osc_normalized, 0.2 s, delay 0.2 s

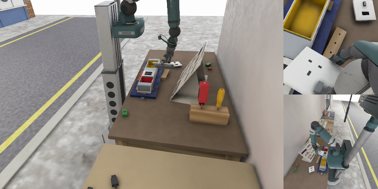R 321 -137 131, -36 -51 -79, 25 76 -60, 82, tips 14 -1 125, 23 98 127, 7 94 126. Base. Camera 350 -1394 688, -13 83 -54, 99 14 -3

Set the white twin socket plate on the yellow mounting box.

[-0.022, 0.087, -0.001, 0.041, 0.057, 0.205, -0.41, 0.009, 0.000, -0.001, 0.000, 0.000, 0.000, 0.000, 0.000, 0.000, 0.000, 0.000, 0.000]
